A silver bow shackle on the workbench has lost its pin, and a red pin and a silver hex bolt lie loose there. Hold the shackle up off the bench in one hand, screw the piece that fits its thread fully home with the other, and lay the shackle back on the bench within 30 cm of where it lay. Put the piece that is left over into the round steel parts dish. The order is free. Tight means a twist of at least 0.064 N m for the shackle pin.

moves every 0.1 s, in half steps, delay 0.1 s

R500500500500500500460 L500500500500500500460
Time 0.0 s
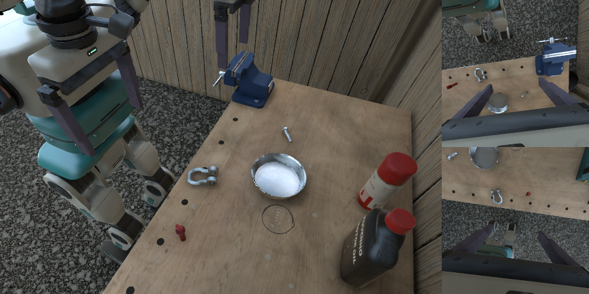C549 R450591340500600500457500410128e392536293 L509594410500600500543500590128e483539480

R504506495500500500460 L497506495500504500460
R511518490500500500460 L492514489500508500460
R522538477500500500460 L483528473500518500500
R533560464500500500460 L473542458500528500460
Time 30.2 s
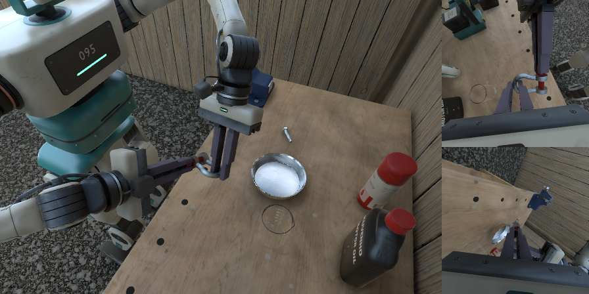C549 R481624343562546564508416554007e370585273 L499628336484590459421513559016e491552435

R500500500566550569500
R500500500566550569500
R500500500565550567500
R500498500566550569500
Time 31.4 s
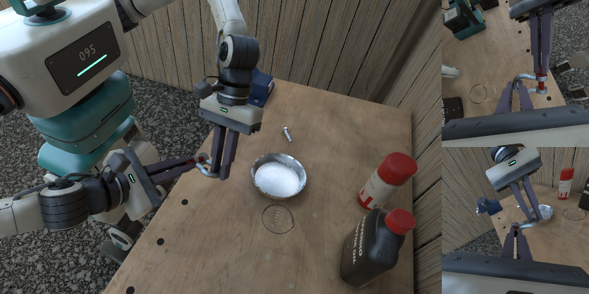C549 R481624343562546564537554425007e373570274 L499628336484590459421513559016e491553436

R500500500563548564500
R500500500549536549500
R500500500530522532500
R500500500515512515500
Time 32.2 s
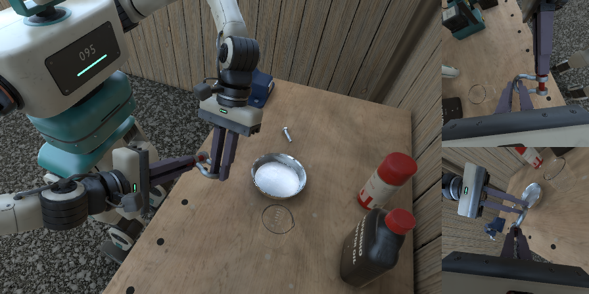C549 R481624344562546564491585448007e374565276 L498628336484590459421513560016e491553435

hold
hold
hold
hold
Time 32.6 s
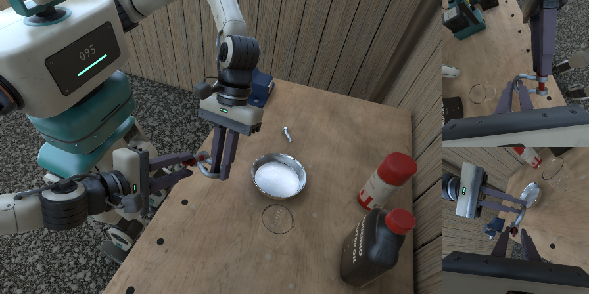C549 R481624343562546563490585448034e374565276 L499628336484590459421513559016e491553435

hold
hold
hold
R497498499
R494496494498498496500
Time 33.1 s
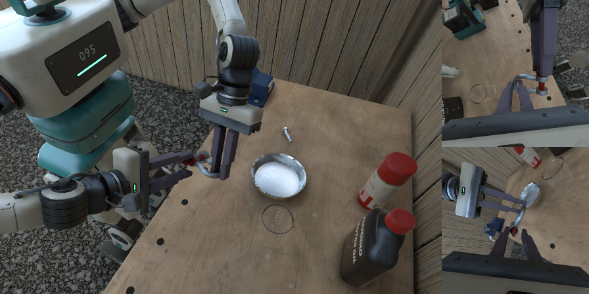C549 R481624343562547563490585448034e374565276 L499628336484590459421513559016e491553436

R484488483493494490500
R472480469486488487500
R461472457481484481500 L499504503503500501500
R457470444476484476500 L501516506508500498500
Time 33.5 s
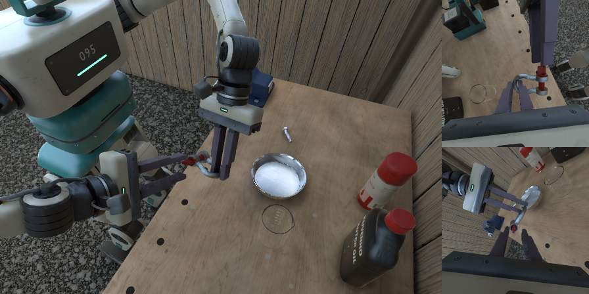C549 R477621338562546564500581441034e368566276 L499628336484590459421513559016e491553436

R455472431476482476500e421568501 L499538512516500492500
R457476423477482478500e434576503 L499558516525500487500
R466484432482486483500 L502572521530498484500
R477490451486490487500 L502578526532498483500
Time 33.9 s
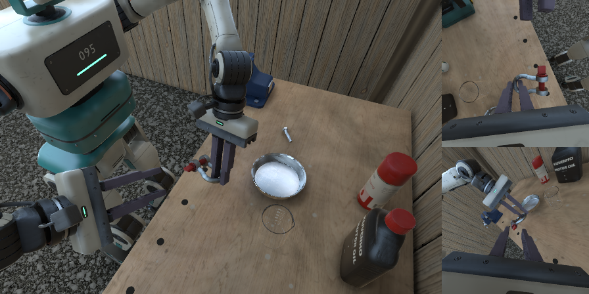C549 R468615323562546563521568430034e352578276 L499638339491596472421510561016e489553430

R489494474 L503578528534498482500e478526441
L503572523532500483500e484542445
L502560517525500487500e490542460
L500544513516500492500e498536479
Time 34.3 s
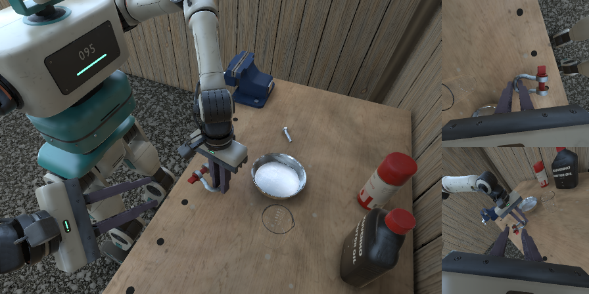C549 R465614319562546564526564428034e348582277 L500655344504600495422506562016e484559417

L499528507e505528493
L498522501502500499516e507522501
L500514500e508518502
L498506501e506512503
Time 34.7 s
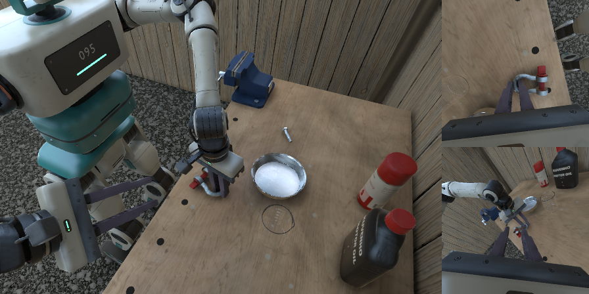C549 R465614319562547564526564428034e349582277 L500662345507600500422505562016e485566414

L500500500e504506503
hold
hold
R500500500
hold
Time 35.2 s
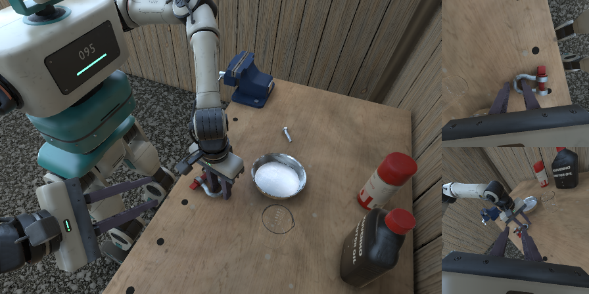C549 R465614319562547564526564428034e349582277 L500662345507600500422505562032e486567414

hold
L500488500
L501472502500498500500
L507452510500496500500
L518440517498492501500
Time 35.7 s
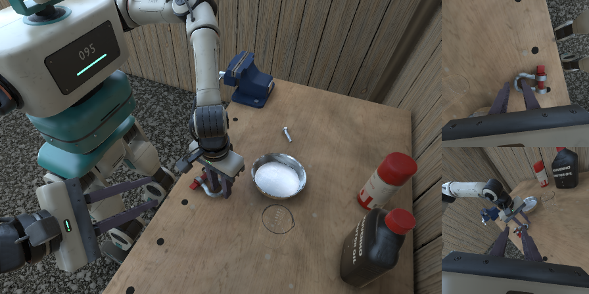C549 R465614319562546564526564428034e349582277 L500659345507600500422505562032e486565415

L538448537498484501500
L557466556499476503500
L567484566499470503500
L571496571499468503500
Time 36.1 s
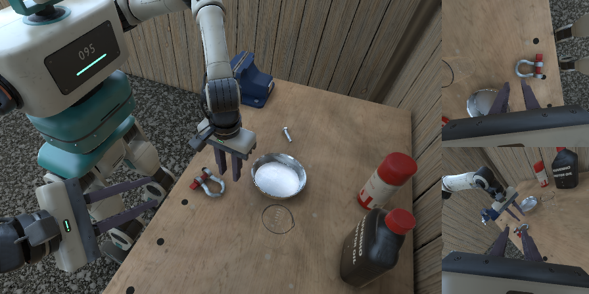C549 R465614319562546564526564428034e349582277 L509648355506600500414505550032e490559427

L572500573499468503500
L574500572499466503500
L574500572499466503500
L574500572499468503500
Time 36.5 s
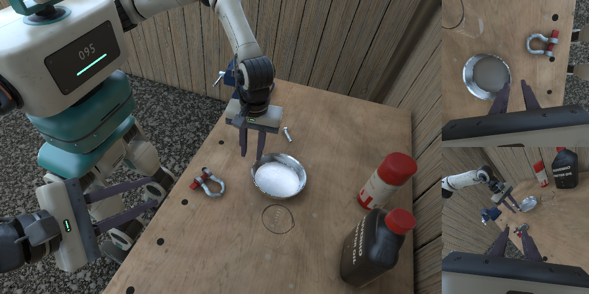C549 R465614319562546564526564428034e349582277 L526648371504600500404503527032e496560439

L574500572499468503500
L574502572501468502500
L573502570501468502500e514530535
L570504569501468502500e513536534
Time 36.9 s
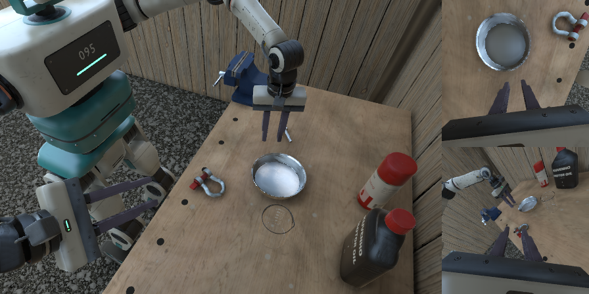C549 R465614319562546564526564428034e349582277 L542648387501600500400501502032e499565447

L562518562500472500500
L548532547500480500500
L527538526500488500500
L512532510
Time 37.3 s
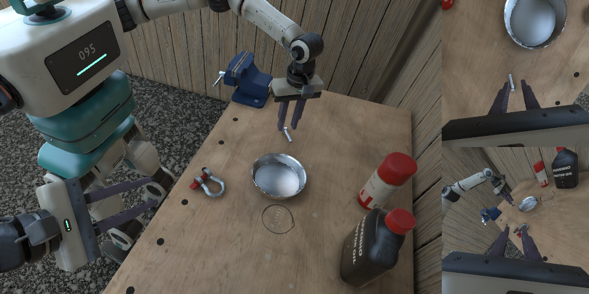C549 R465614319562547563526564428034e349582277 L553652398500600500401500485032e501570450

L504518503
L502506499
hold
hold
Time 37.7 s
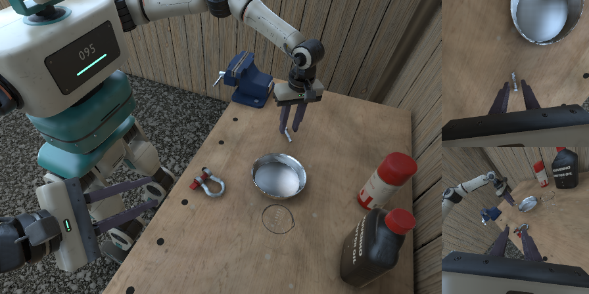C549 R465614319562546564526564428034e349582277 L555656399500600500402500483032e501573450

L500506500
L500514500
L502524499
L502528499500502500468
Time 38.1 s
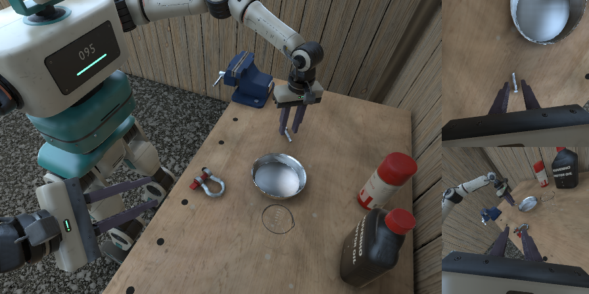C549 R465614319562547564526564428034e349582277 L555659399500600500402500483032e501575450

L502522499
L502512499
hold
hold
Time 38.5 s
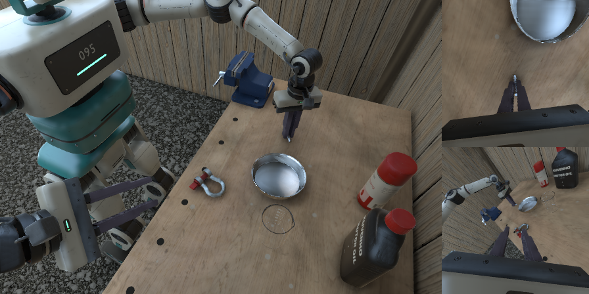C549 R465614319562546564526564428034e349582277 L555662399500600500401500484008e502577449

hold
L500490500
L499474498
L494450489
L490436476501500497500
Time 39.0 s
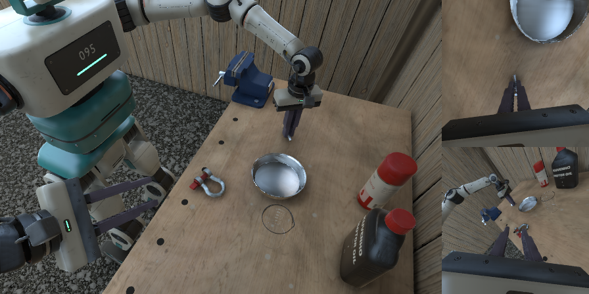C549 R465614319562547564526564428034e349582277 L555660399500600500401500484008e501575449

L478446450503500496500
L469464428502500495500
L463482413502500492500
L460494408502500490500
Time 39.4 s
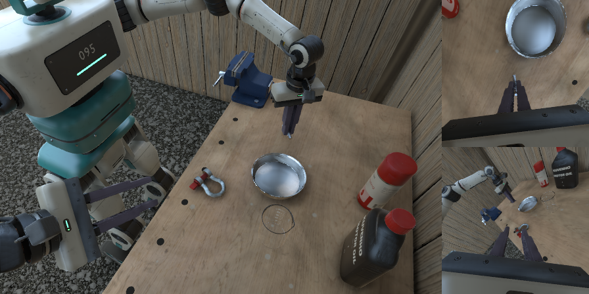C549 R465614319562547564526564428034e349582277 L551649389503600501401503484008e500569444

L459500406500500491500
L460500408500500491500e474498430
L464504415501500493500e470504430
L470508426501500493500
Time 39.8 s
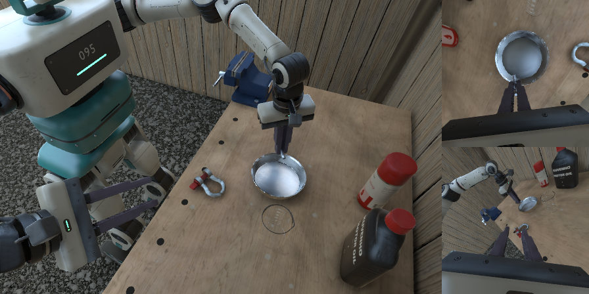C549 R465614319562547563526564428034e349582277 L541648366511599502402511484008e493569426

L478512450500500496500
L489512474
L497508490
hold
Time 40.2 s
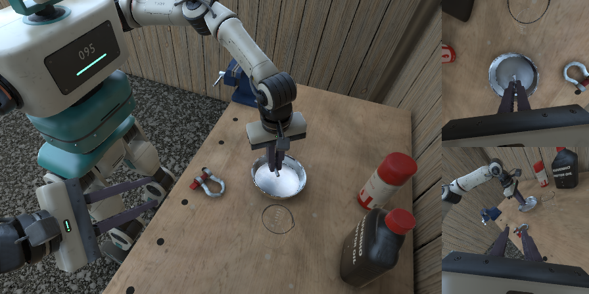C549 R465614319562547563526564428034e349582277 L537651357513599502402513483008e490572419

L500498500499500498500
hold
hold
hold
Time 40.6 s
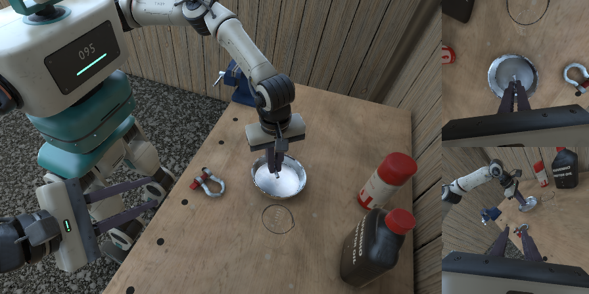C549 R465614319562546564526564428034e349582277 L537650357514599502402514483008e490571420

hold
L500508500
L500516500
L502526499
L502532499
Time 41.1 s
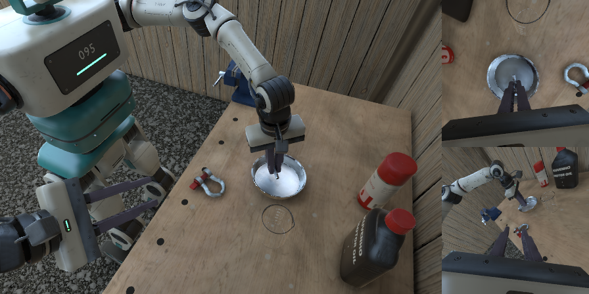C549 R465614319562546564526564428034e349582277 L537652357514599502402514483008e490572420

L500530500
L500522500500500500522
L500510500
hold
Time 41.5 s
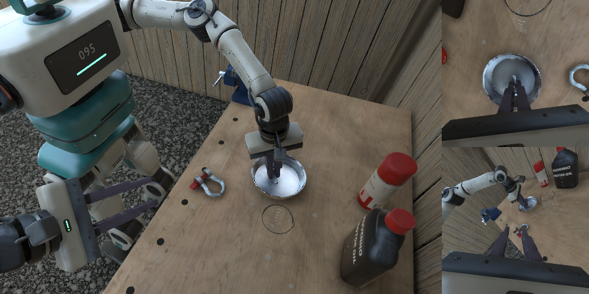C549 R465614319562547564526564428034e349582277 L537659357514599502402514483012e491576419

hold
hold
hold
hold
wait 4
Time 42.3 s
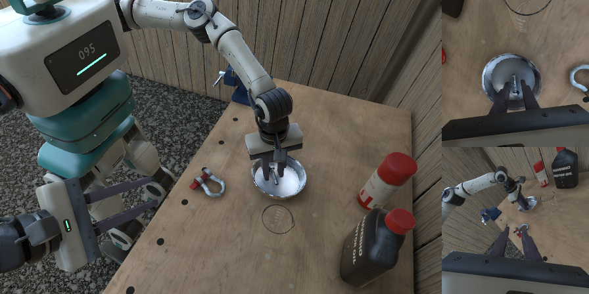C549 R465614319562546564526564428034e349582277 L537659357514599502402514483030e491576419

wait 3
L496460500
L489418501
L481396503
L474400507
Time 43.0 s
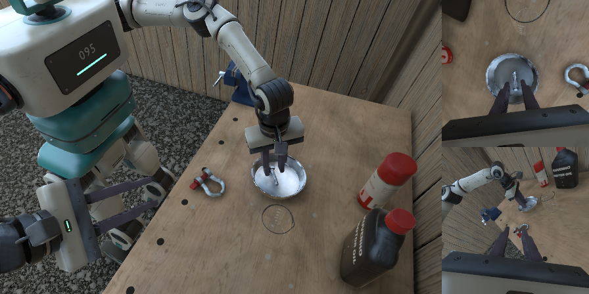C549 R465614319562546564526564428034e349582277 L535647357514599502402514483030e490567421

L479420507
L484446504
L489474501
hold
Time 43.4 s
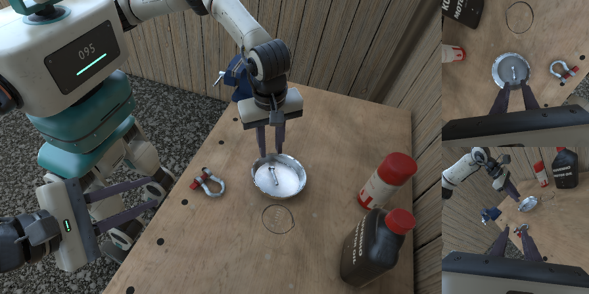C549 R465614319562546564526564428034e349582277 L531632358514599502402514483030e489559424

hold
hold
hold
hold
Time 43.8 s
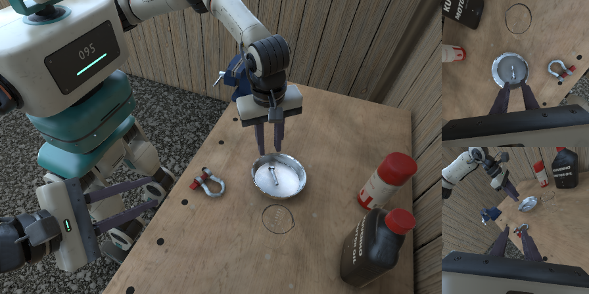C549 R465614319562547564526564428034e349582277 L531631358514599502402514483030e489559424

hold
hold
hold
hold
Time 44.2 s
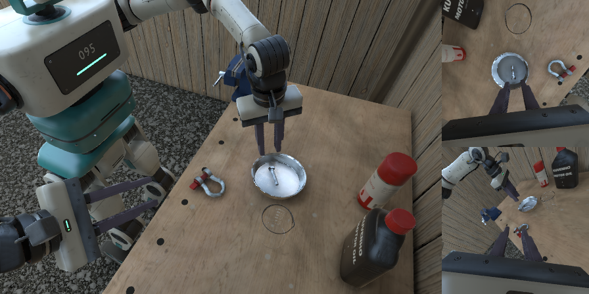C549 R465614319562546564526564428034e349582277 L531631358514599502402514483030e489559424

done
